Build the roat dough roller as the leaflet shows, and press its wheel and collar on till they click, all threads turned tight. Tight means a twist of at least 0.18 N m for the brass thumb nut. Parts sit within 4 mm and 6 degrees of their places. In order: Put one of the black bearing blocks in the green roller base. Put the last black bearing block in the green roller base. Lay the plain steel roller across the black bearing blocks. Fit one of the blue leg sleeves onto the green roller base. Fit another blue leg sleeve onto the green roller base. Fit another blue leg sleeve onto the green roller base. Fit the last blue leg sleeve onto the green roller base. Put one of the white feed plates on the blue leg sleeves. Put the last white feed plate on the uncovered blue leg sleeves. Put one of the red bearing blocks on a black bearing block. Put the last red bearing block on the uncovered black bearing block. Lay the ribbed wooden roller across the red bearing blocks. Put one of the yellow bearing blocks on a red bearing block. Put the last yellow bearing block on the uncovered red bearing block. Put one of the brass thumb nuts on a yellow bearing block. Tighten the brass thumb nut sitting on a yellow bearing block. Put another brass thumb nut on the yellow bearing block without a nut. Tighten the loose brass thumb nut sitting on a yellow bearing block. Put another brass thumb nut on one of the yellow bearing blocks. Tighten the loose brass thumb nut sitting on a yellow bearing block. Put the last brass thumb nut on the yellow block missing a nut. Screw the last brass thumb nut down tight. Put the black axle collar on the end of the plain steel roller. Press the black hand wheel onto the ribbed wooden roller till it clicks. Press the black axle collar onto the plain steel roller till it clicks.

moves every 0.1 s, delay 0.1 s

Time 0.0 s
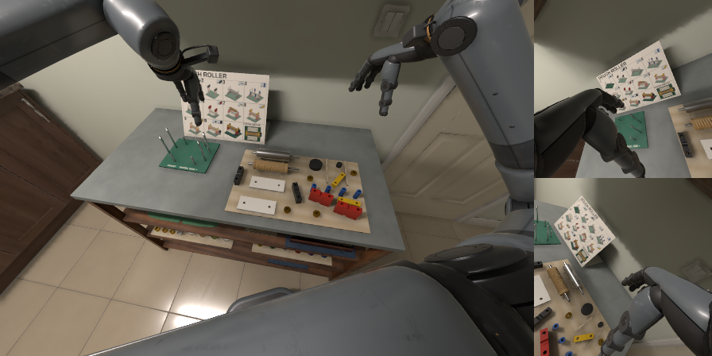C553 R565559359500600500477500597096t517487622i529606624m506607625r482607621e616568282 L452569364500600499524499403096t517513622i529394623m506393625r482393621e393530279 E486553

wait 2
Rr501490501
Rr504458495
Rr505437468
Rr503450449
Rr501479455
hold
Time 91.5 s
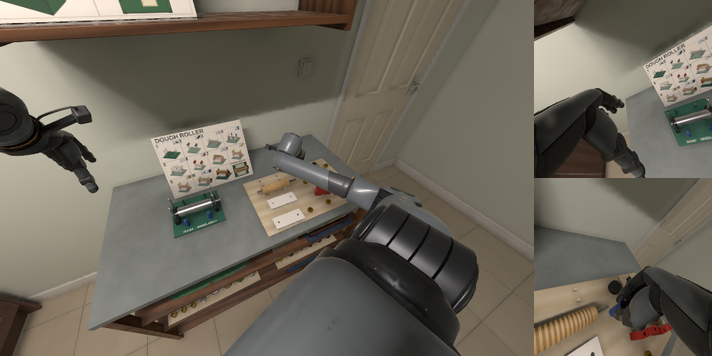C545 R527639406501600500548500588007t517536623i525561624m506557624r486543556e579594317 L397572326500600499566499425096t517513622i529394623m506393625r482393621e384533223 E459545

R440494490500484500500
R441493490500484500500
R440494489500485501500
R440494490500485501500e471502514
R440494490500485501500e469500514
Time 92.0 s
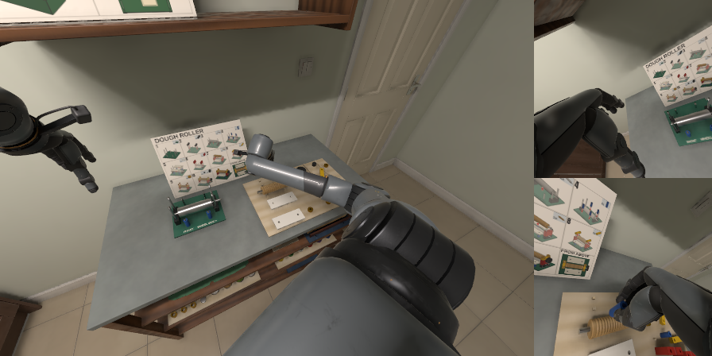C545 R490636400500600500517500599008t517535623i525560624m506557624r486543556e562597326 L397572326500600499566499425096t517513622i529394623m506393625r482393621e384533223 E459545

R440494490500485501500t501518494e467500513
R440494489500485500500t501517494i499491497
R440493489500485500500t501518494
R440493490499484501500t501517494
R440494490499484501500t501519493i499490496m500490495
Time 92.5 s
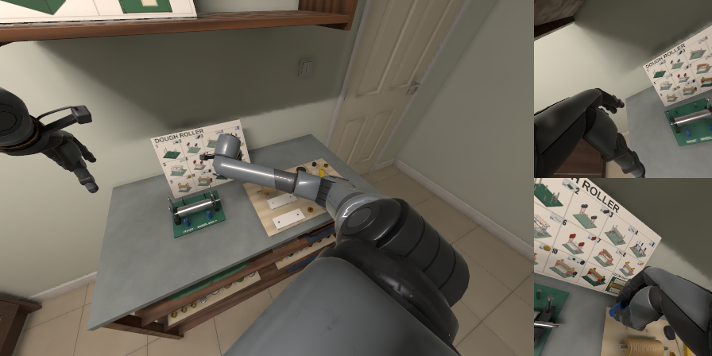C545 R461633395501600500491500600007t517535623i525560625m506557624r486543556e547597331 L397572326500600499566499425096t517513622i529394623m506393625r482393621e384533223 E459545

R440494490500485501500t502521492i499488496m500489495
R441495490501485501500t502524490i499487495m500488494e460490505
R448505490500487501500
R459520493500490501500
R475533495500493501500t502523491
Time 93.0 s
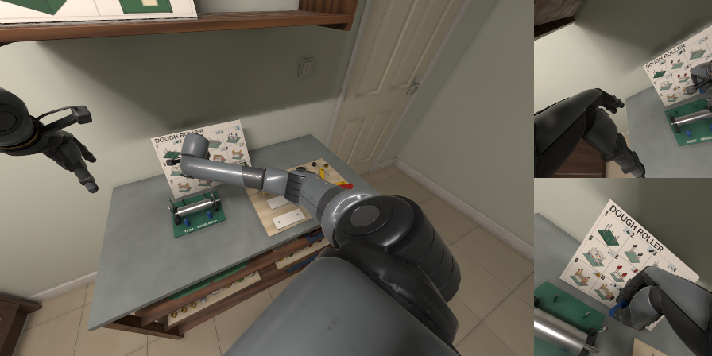C545 R430633390500600499465501594007t517535623i525560624m506557624r486543556e525594333 L397572326500600499566499425096t517513622i529394623m506393625r482393621e384533223 E459545

R490540498
R500537500
R502526500
R501514500t502520492i499489496m500489495
R500507500t501516495i499491497m500492496
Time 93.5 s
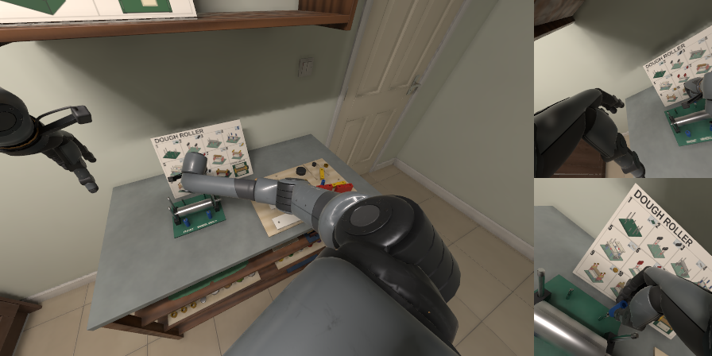C545 R425650389500600499461501592007t517535623i525560624m506557624r486543556e518597329 L397572326500600499566499425096t517513622i529394623m506393625r482393621e384533223 E459545

R501503500
R501501500
hold
hold
R501500499503500501500
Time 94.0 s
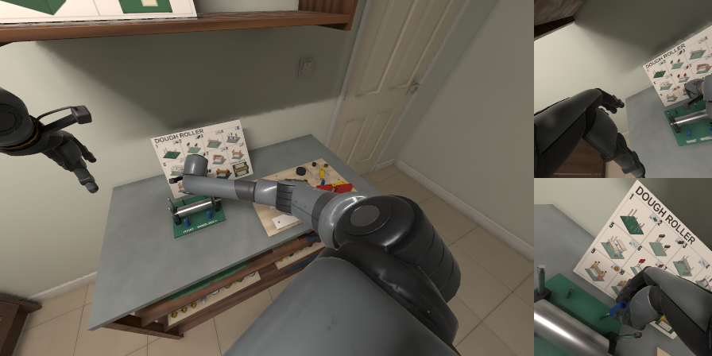C545 R425651389500600499461501592007t517535624i525560624m506557624r486543556e518598329 L397572326500600499566499425096t517513622i529394623m506393625r482393621e384533223 E459545

R501500498506500502500
R501503498
R500507499
R500508500
R500507500
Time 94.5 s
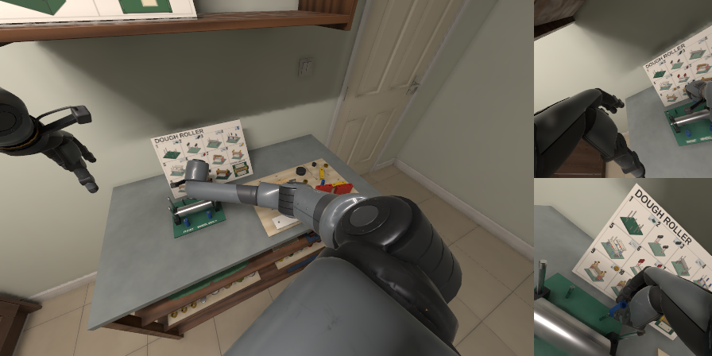C545 R425653389498600504461495592007t517535624i525560624m506557624r486543556e519600328 L397572326500600499566499425096t517513622i529394623m506393625r482393621e384533223 E459545

R500507500
R501507500
R501504500
hold
hold
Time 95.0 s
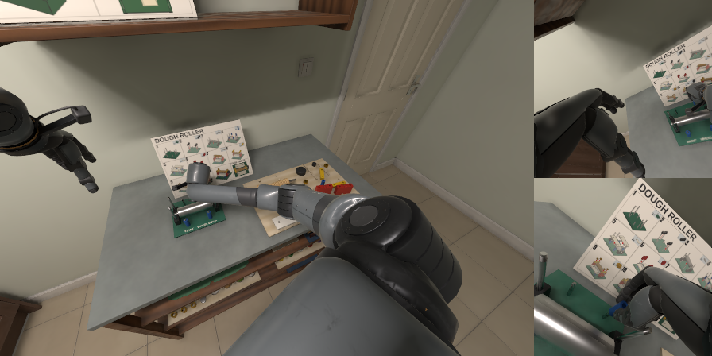C545 R425656389498600504461495592007t517535624i525560624m506557624r486543556e519600327 L397572326500600499566499425096t517513622i529394623m506393625r482393621e384533223 E459545

R500505500
R500510500
R500517499
R500521499e496502497
R501519500
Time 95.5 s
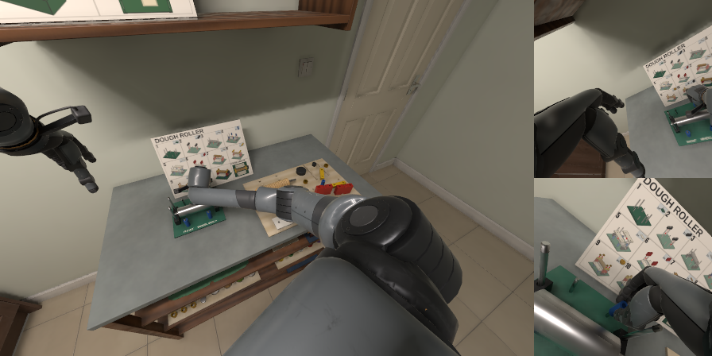C545 R425662388498600504461495592007t517535624i525560625m506557624r486543556e518601326 L397572326500600499566499425096t517513622i529394623m506393625r482393621e384533223 E459545

R501514500t502519493i499489496m500490496
R501508500t502517494i499490496m500491496
R501505500
Rt501516494m500492496
Rt501517494m500491496
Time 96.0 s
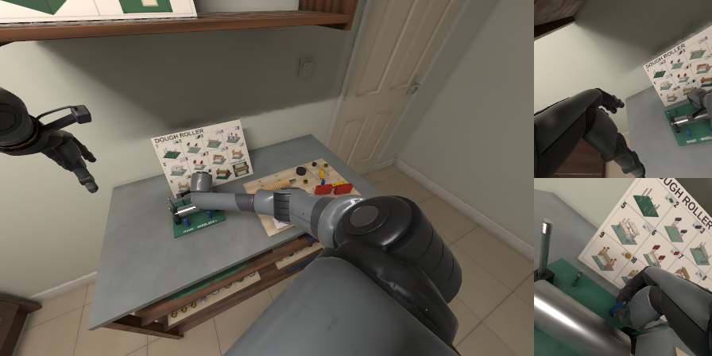C545 R425667389498600505461495592007t517535623i525560624m506557625r486543556e516602325 L397572326500600499566499425096t517513622i529394623m506393625r482393621e384533223 E459545

Rt501520492i499488496m500490495
Rt502522491i499487495m500489494
Rt501518494i499490497m500491496
Rt500506498i500496499m500497499
Rt500499500i500501500m500501500
Rt500498500i500501500m500501500
Rt500498500i500502500m500502500
Rt500498500i500502500m500502500
Rt500494500i501505500m500507500r500499502
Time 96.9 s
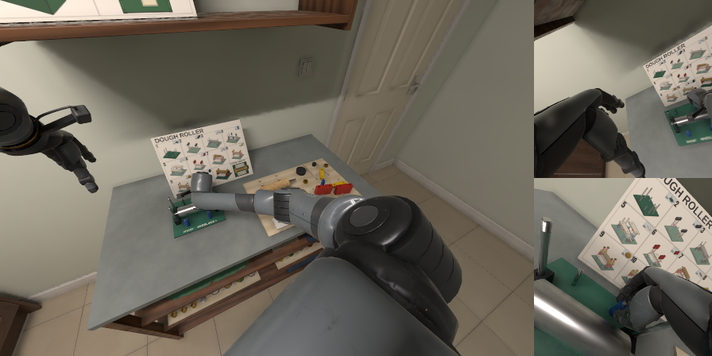C545 R425667389498600505461495592012t517533623i525563625m506559625r486543556e516602325 L397572326500600499566499425096t517513622i529394623m506393625r482393621e384533223 E459545

Ri501506500m500507500r500499505
Ri500503500r500498506
Ri500499500r500498506
Rr500499505
hold
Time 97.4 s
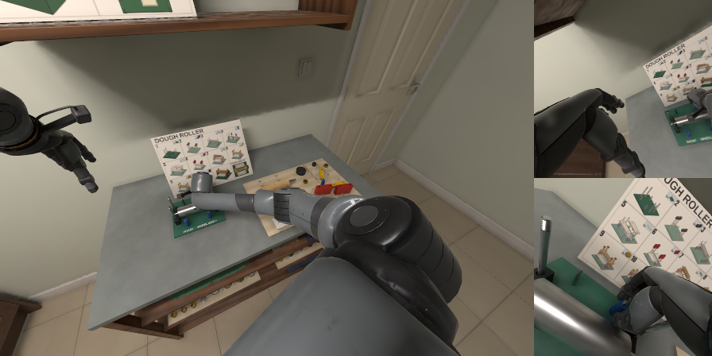C545 R425667389498600504461495592024t517527623i525568625m506567625r487540563e516602325 L397572326500600499566499425096t517513622i529394623m506393625r482393621e384533223 E459545

Rr500500502
hold
hold
R500492500t500496500i500503500m500503500
R500482500
R501467500i500503500
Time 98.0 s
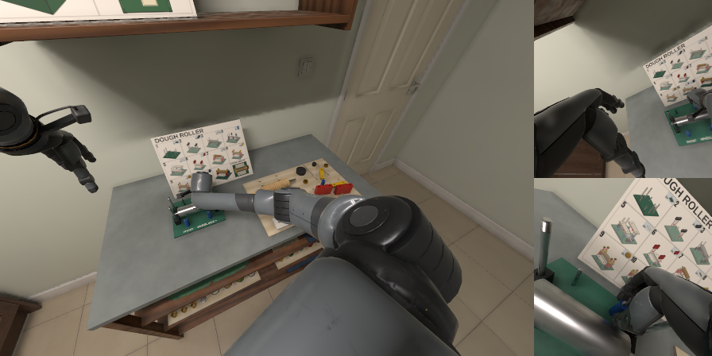C545 R425666389498600504461495592025t517526623i525567625m506568625r487540566e517602325 L397572326500600499566499425096t517513622i529394623m506393625r482393621e384533223 E459545

R501455500
R502447500500501500500
R507447501500502500500e511487513
R525461504500505500500e523492511
R545478507499510500500e535499506
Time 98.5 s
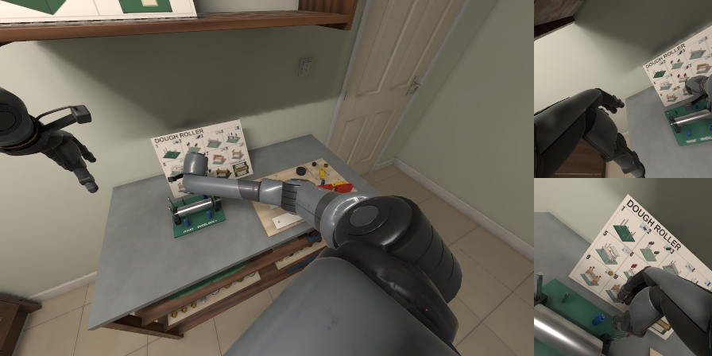C545 R427642389497600505462494593030t517523623i526570625m506570625r487540566e522597330 L397572326500600499566499425096t517513622i529394623m506393625r482393621e384533223 E459545

R558494509499513499500e542505501
R563503510499514500500e544506496
R565508510499514500500e545505493
R564508509499514500500e544502491
R564508509499515499500
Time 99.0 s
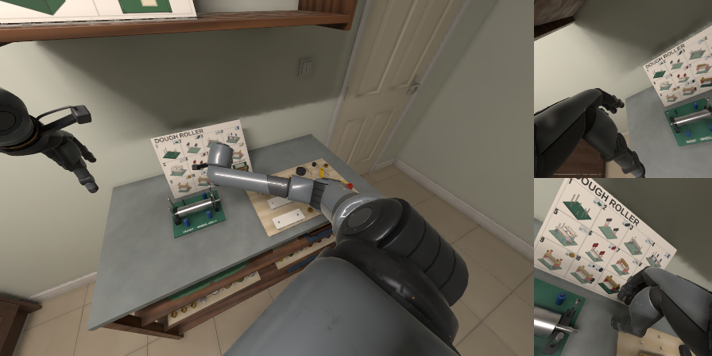C545 R456638393498600505484495599030t517523623i526570625m506570625r487540566e545599330 L397572326500600499566499425096t517513622i529394623m506393625r482393621e384533223 E459545

R564507509499515499500
R564508509499514500500
R564508509499514500500
R563507510499514499500e534492487
R563507510499514499500
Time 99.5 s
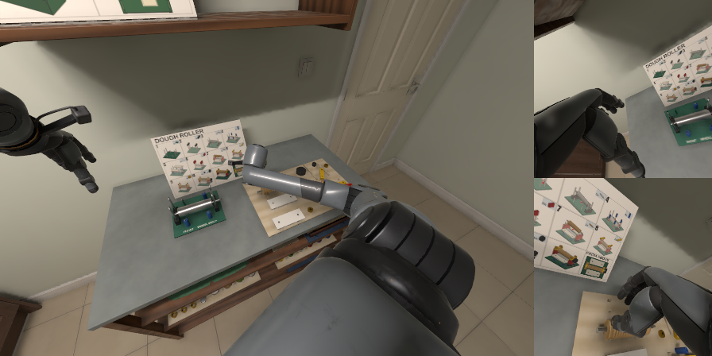C545 R492642398499600504511497599030t517523623i526570625m506570625r487540566e567598322 L397572326500600499566499425096t517513622i529394623m506393625r482393621e384533223 E459545

R563506509499514500500
R563507509499514500500
R563507509500514499500
R563507509500515499500e521491486
R563507509499515500500e519490488
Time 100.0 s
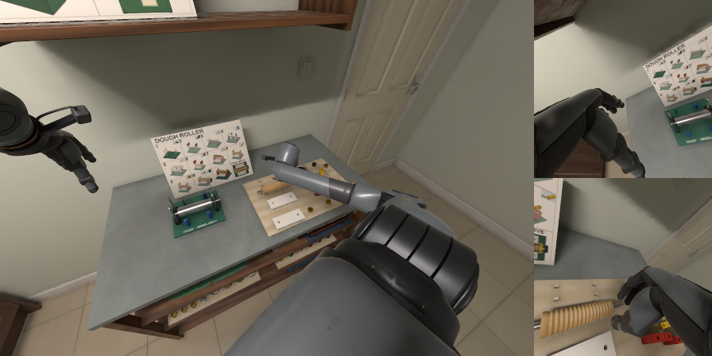C545 R527645403500600502537498593030t517523623i526570625m506570625r487540566e582594314 L397572326500600499566499425096t517513622i529394623m506393625r482393621e384533223 E459545

R563507510499514500500
R563507509499514499500
R562507509500514499500
R554514508500512500500
R543521506500509500500
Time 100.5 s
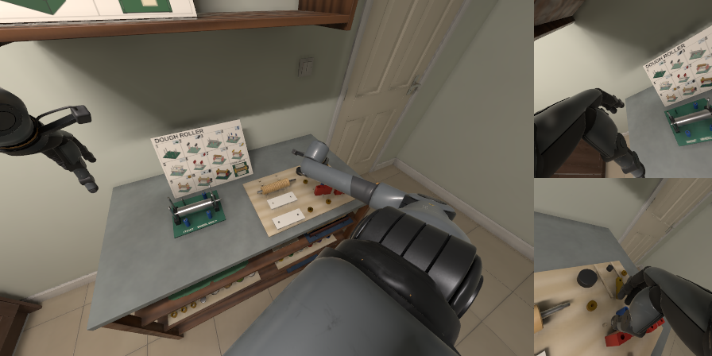C545 R561649408500600501560499580030t517523623i526570625m506570625r487540566e590591308 L397572326500600499566499425096t517513622i529394623m506393625r482393621e384533223 E459545

R524521503500505499500
R508517501500502499500e497503502
R501510500
R500505500
hold
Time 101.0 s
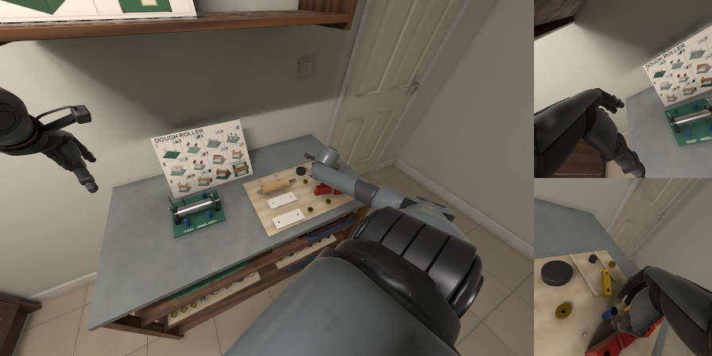C545 R574659409500600500567500574030t517523623i526570625m506570625r487540566e589592307 L397572326500600499566499425096t517513622i529394623m506393625r482393621e384532223 E459545

hold
hold
R499506500
R498512500
R499515500500500501500
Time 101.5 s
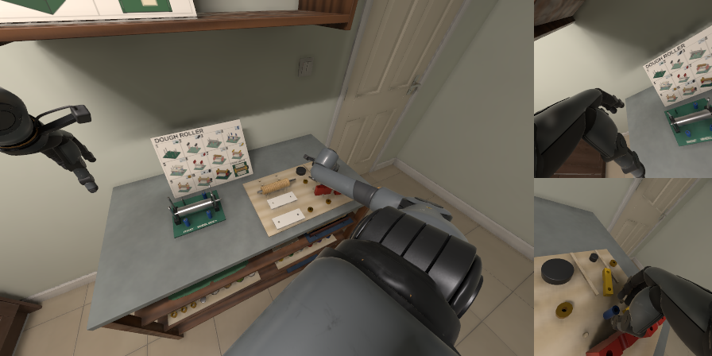C545 R573661409500600500567500574030t517523623i526570625m506570625r487540566e589593307 L397572326500600499566499425096t517513622i529394623m506393625r482393621e384532223 E459545

R500515500
R500511499
R500506500
R500503500
hold
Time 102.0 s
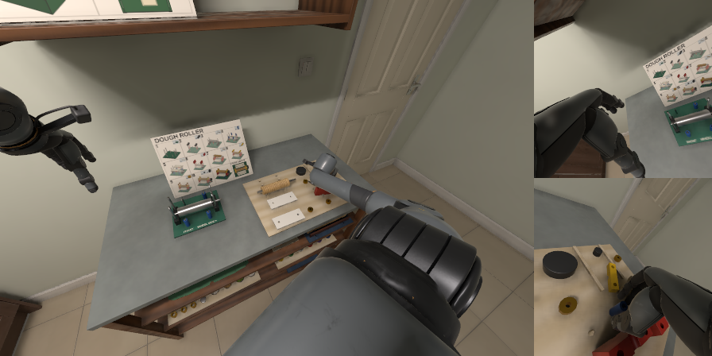C545 R573667409499600500567500574030t517523623i526570625m506570625r487540566e586596307 L397572326500600499566499425096t517513622i529394623m506393625r482393621e384532223 E459545

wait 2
Rt500505500i500495500m500494500
hold
Rt500505500i499495500m500494500
Rt500504500i499494500m500494500
Rt500503500i499494500m500494500
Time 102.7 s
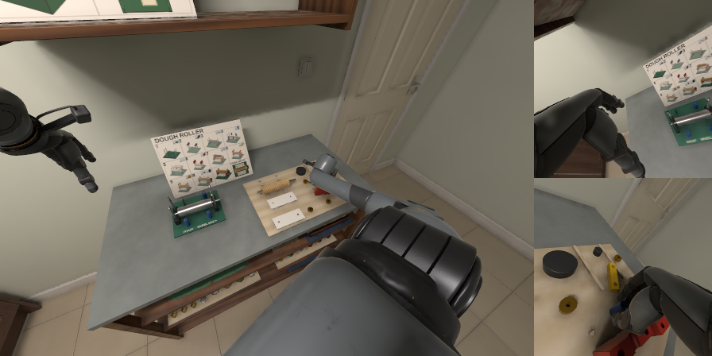C545 R573667409499600500567500574020t517528623i525565625m506564625r487540566e586596307 L397572326500600499566499425096t517513622i529394623m506393625r482393621e384532223 E459545

Rt500504500i499494500m500494500
Rt500504500i499494500m500494500
Rt499500500i500498499m500499499
Rt501509497i500495498m500495497r500501499
Rt502519493i499491496m500492495r500500497
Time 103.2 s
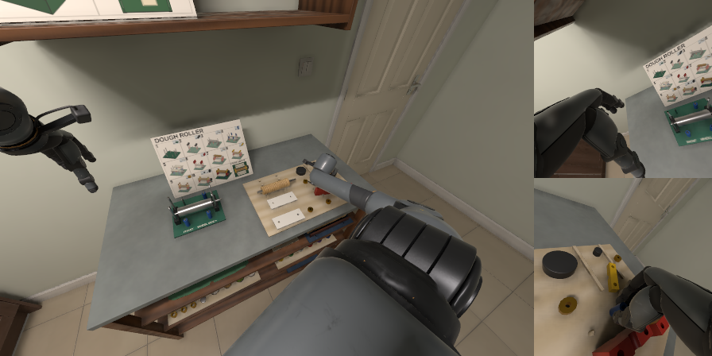C545 R573667409500600500567500574011t517531624i525559625m506557625r487540566e586596307 L397572326500600499566499425096t517513622i529394623m506393625r482393621e384532223 E459545

Rt503526490i499488495m500488494
Rt502523491i499487495r500500497
Rt502523491i499486495m500488494r500500497
Rr500500497
Rr500500497
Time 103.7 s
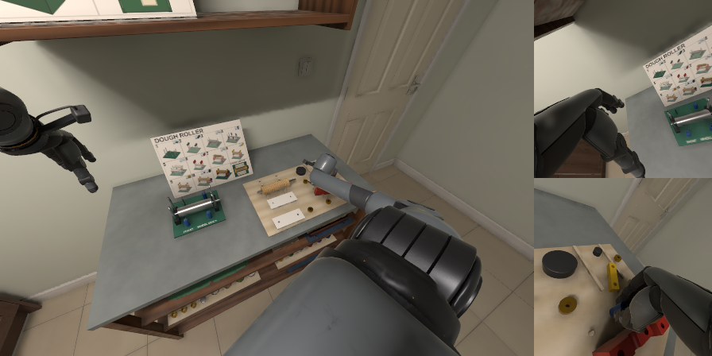C545 R573667409500600500567500574007t517534623i525558625m506557624r487540562e586596307 L397572326500600499566499425096t517513622i529394623m506393625r482393621e384532223 E459545

hold
Rr500501497
R499496500
R499490500
R500478500r500501499
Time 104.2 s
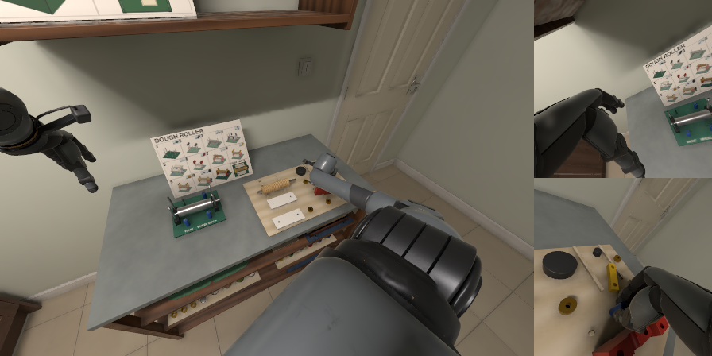C545 R573666409500600500567500574007t517534623i524558625m506557624r487541557e586596307 L397572326500600499566499425096t517513622i529394623m506393625r482393621e384532223 E459545

R499464500
R500454500e513481501
R500450500e513479502
R500450500e511481502
R500452500e508484502
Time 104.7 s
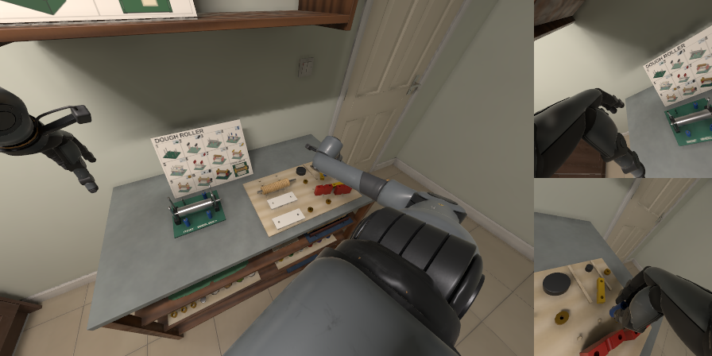C545 R573644410499600501567500574007t517534623i524558625m506557624r487542557e592588307 L397572326500600499566499425096t517513622i529394623m506393625r482393621e384532223 E459545

R500461500e506486502
R500474500
R500486500
R500494501
hold
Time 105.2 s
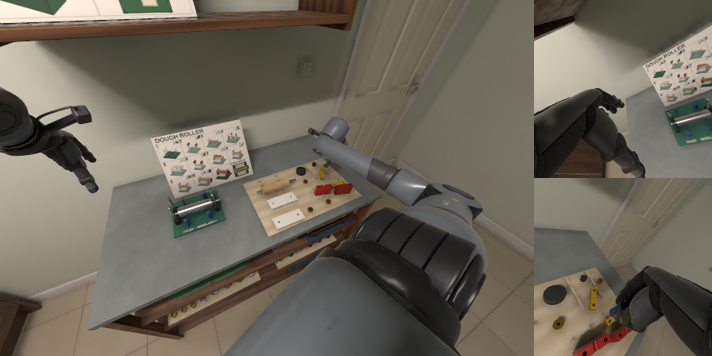C545 R573629409499600500567500574007t517534623i524558625m506557624r487542557e595582308 L397572326500600499566499425096t517513622i529394623m506393625r482393621e384533223 E459545

hold
hold
B500500498
B500500491
B500500479
R502500499500501500500t504522491r500501500 L501500501 B500500467
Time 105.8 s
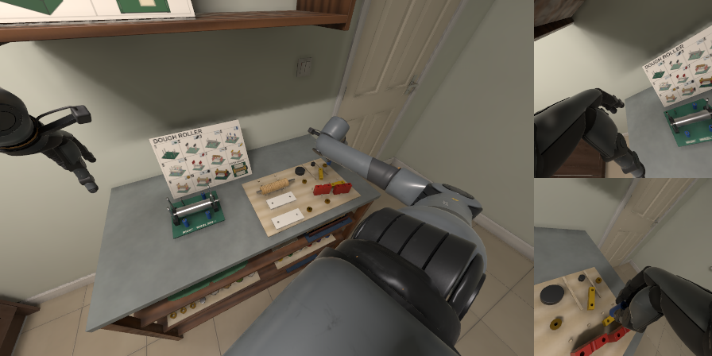C545 R573629410500600500567500574007t517534623i524558625m506557624r487542557e595582309 L397572326500600499566499425096t517513622i529394623m506393625r482393621e384533222 E459545

B500500457
L503499501 B500500450
R502501500 B500500443
B500500436
R501499499 L500500500 B500500430
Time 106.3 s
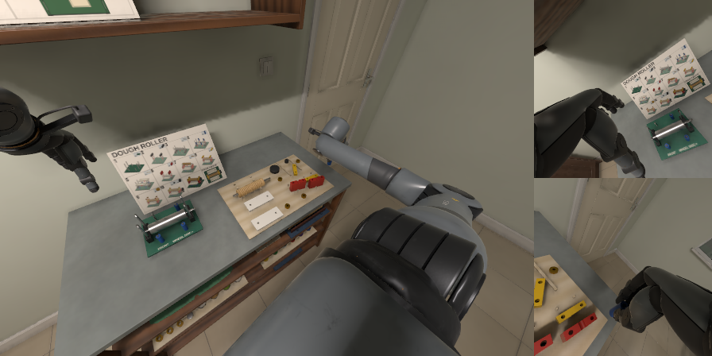C545 R574629409500600500568500573007t518534622i525558625m506556624r486543557e593582310 L397572326500600499566499425096t517513622i529394623m506393625r482393621e384533220 E459545

B500500425
B500500421
B500500419
B500500419
B500500421
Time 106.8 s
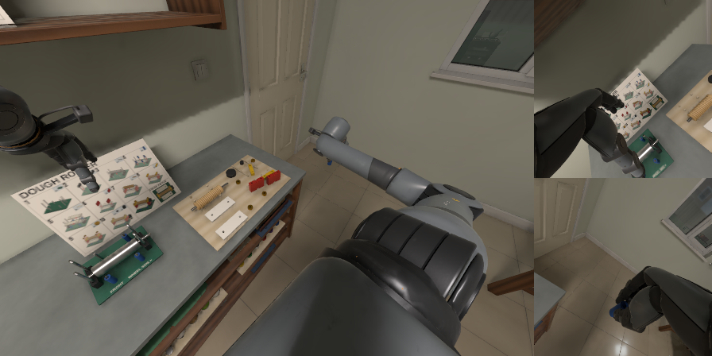C546 R574629409499600500568500573007t518534622i525558625m506556624r486543557e592582310 L397572326500600499566499425096t517513622i529394623m506393625r482393621e384533220 E459545

Rt502521492i499485494 B500500424
B500500428
B500500433
B500500440
B500500448
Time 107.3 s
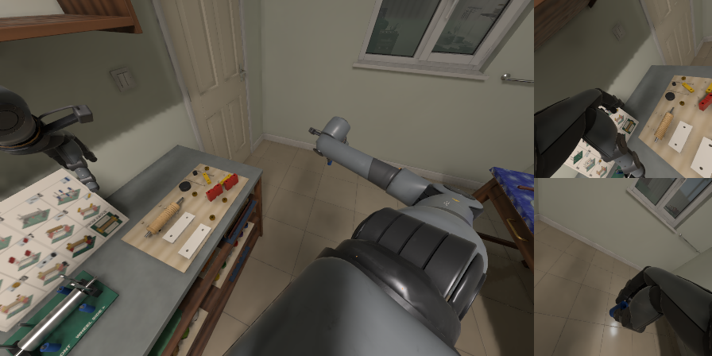C545 R574629409499600500568500573007t518534623i525558625m506556624r486543557e593582309 L397572326500600499566499425096t517513622i529394623m506393625r482393621e384533221 E459545

B500500457
R498499500 L499500498 B500500466
B500500476
L498500499 B500500487
R498500500 L498500499 B503500496
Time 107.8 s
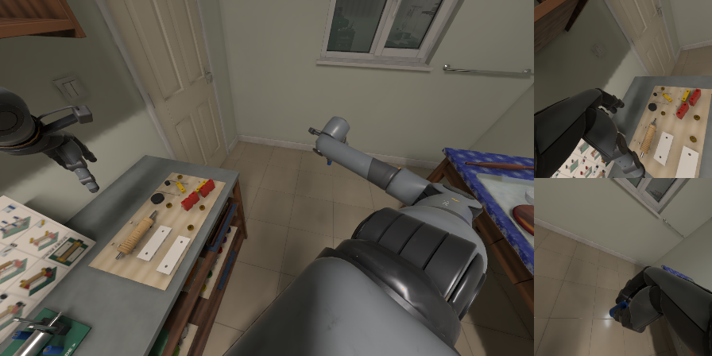C545 R573629409499600500568500573007t518534623i525558625m506556624r486543557e594582308 L397572326500600499566499425096t517513622i529394623m506393625r482393621e384532223 E459545

B513500501
B528500501
B541500501
B546500500
L496504505 B541500500
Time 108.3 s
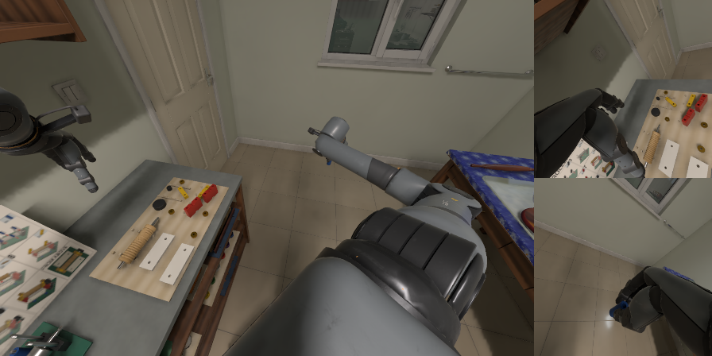C545 R573629410499600501568500573007t518534623i525558625m506556624r486543557e596582307 L397571326500600500566500425096t517513622i529394623m506393625r482393621e385533222 E459545

B529500500
B513500501
B502500505
R506496492 B498500513
B498500525
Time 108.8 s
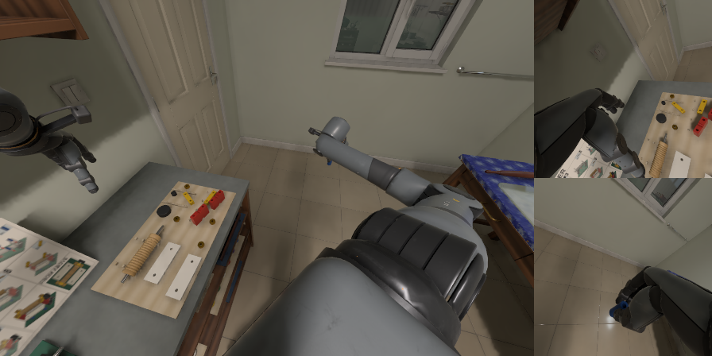C546 R574629409500600500568500573007t518534623i525558625m506556624r486543557e596582306 L397572325500600499566499425096t517513622i529394623m506393625r482393621e385532222 E459545

R497500502t501521492 L497502501 B500500536
R493502505 B501500545
R494501503 L493504503 B501500553
B500500560
R501497496501499500500 B500500566
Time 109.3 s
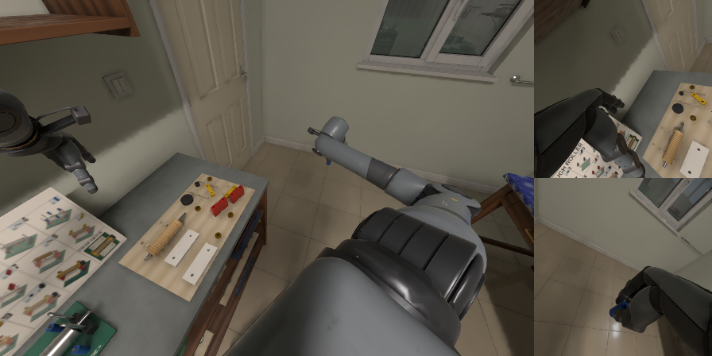C546 R573629409500600500568500573007t517534623i524558625m506557624r486543557e598582304 L397573325500600499566499425096t517513622i529394623m506393625r482393621e385532224 E459545

B500500571
B500500575
L498501502 B500500579
B500500581
B500500581
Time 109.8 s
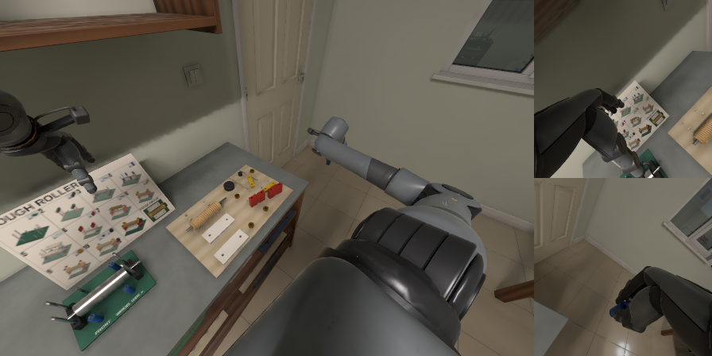C546 R572629409500600500567500574007t517534623i524558625m506557624r486543557e597582304 L396572325500600499566499425096t517513622i529394623m506393625r482393621e384533226 E459545

R500498498 B500500580
B500500577
B500500574
B500500569
B500500564
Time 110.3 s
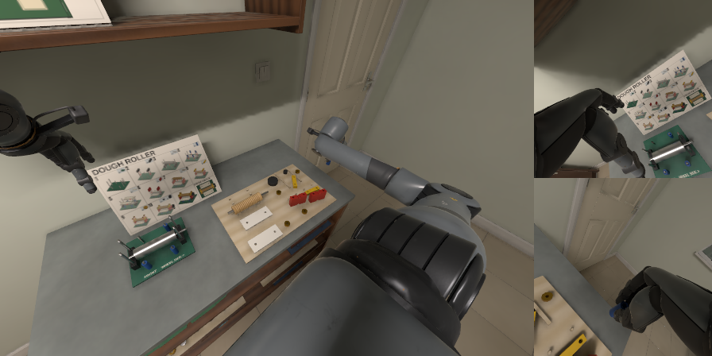C545 R572629410500600501567500574007t517534623i524558625m506557624r486543557e597582306 L396572326500600499566499425096t517513622i529394623m506393625r482393621e384533226 E459545

R501499499 B500500556
L501500499 B500500548
R502500499 B500500539
L502500501 B500500529
B500500520
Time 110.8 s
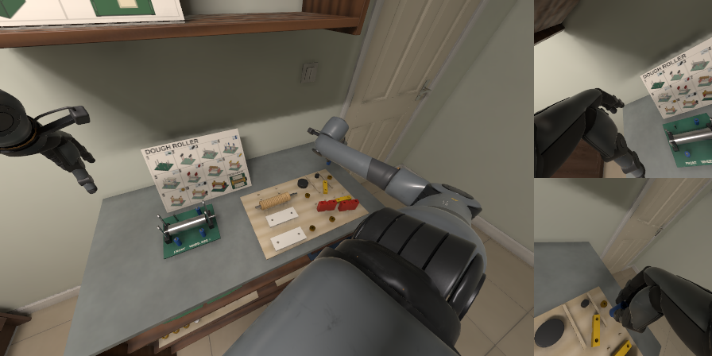C545 R573629410500600501567500574007t517534623i524558625m506557624r486543557e596582307 L397572326500600500566499425096t517513622i529394623m506393625r482393621e384533224 E459545

B500500510
R502500500 L501499501
R502500499
L501500500
hold
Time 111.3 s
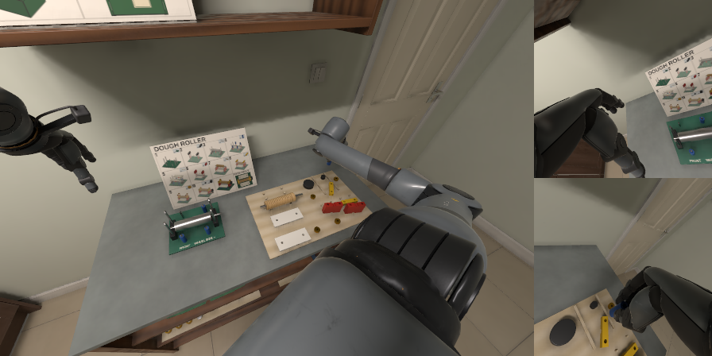C545 R573629409500600501567500574007t517534623i524558625m506557624r486543557e595582308 L397572326500600499566499425096t517513622i529394623m506393625r482393621e384533223 E459545

hold
R498500499
R493500498500497500500
R485499495500494500500
R470500491500489500500
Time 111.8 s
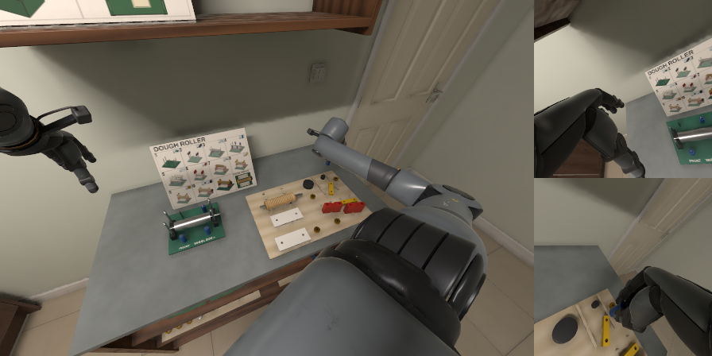C545 R571629409500600501565500576007t517534623i524558625m506557624r486543557e595582307 L397572326500600499566499425096t517513622i529394623m506393625r482393621e384533223 E459545

R456500487500484500500
R446499484500480500500e500499501
R441499483500478500500e499497504
R440500482500478500500e496499507
R440500482500478501500e493501509
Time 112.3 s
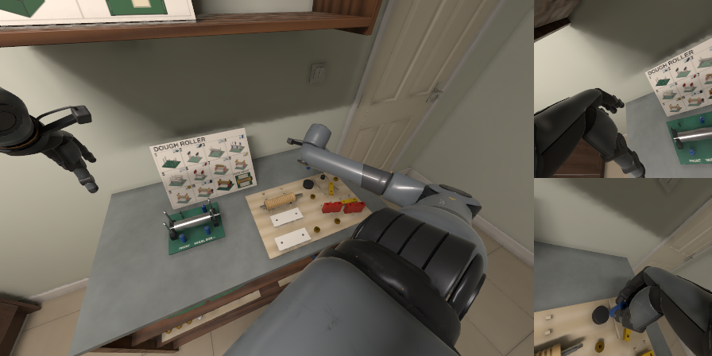C545 R545629402500600501536499593007t517534623i524558625m506557624r486543557e595582308 L397572326500600499566499425096t517513622i529394623m506393625r482393621e384533223 E459545

R440500483500478501500e491500512
R440500483500478501500
R440500482499477500500
R439499482499477500500
R440499483500478501500
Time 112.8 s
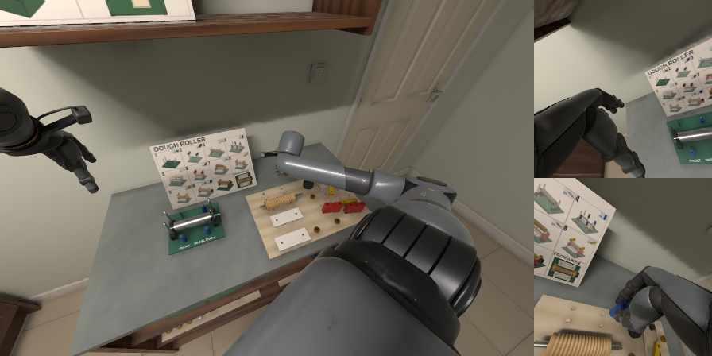C545 R508629391500600501490500600007t517534623i524558625m506557624r486543557e587584317 L397572326500600499566499425096t517513622i529394623m506393625r482393621e384533223 E459545

R440500483500478501500
R440500483500478501500e474506519
R440500482500478501500
R440500483500478501500
R440500483500477500500t503521492i499484493
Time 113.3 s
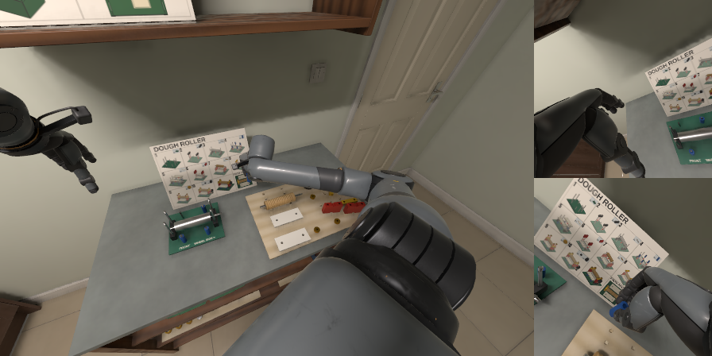C545 R478629383500600501455499589007t517534623i524558625m506557624r486543557e576587325 L397572326500600499566499425096t517513622i529394623m506393625r482393621e384533223 E459545

R439499482500477500500
R440499482500478501500
R440500483500478501500
R440500483499478501500
R440500483499478500500
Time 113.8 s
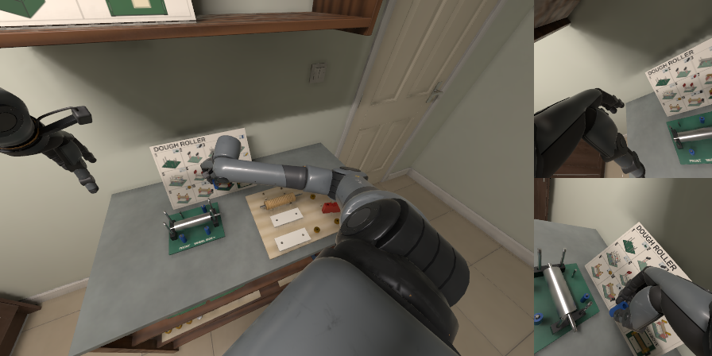C545 R445629374500600500422500562007t517534623i524557624m506556624r486543557e554591333 L397572326500600499566499425096t517513622i529394623m506393625r482393621e384533223 E459545

R440500483500478500500
R440501482500478501500
R443504483500479501500
R454516487500483501500
R466530490500488501500
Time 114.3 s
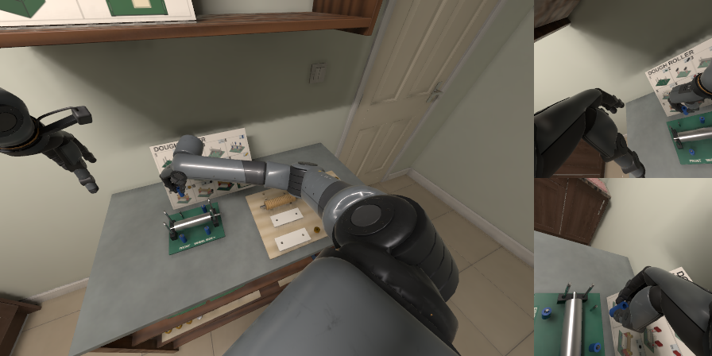C545 R413631364501600500403501526007t517534623i524557624m506556624r486543557e526589336 L397572326500600499566499425096t517513622i529394623m506393625r482393621e384533223 E459545

R482539495500494501500
R495541499500498501500e491509492
R502533501
R502521500
R500510500
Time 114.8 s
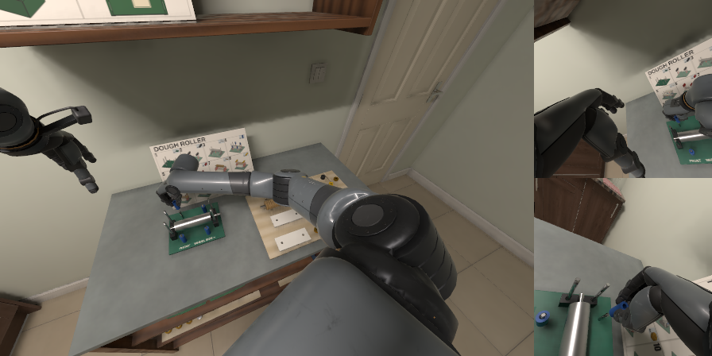C545 R406649362500600500401500517007t517534623i524557624m506556624r486543557e515592332 L397572326500600499566499425096t517513622i529394623m506393625r482393621e384533223 E459545

R500505500
R500501500
hold
hold
R500499499502500501500
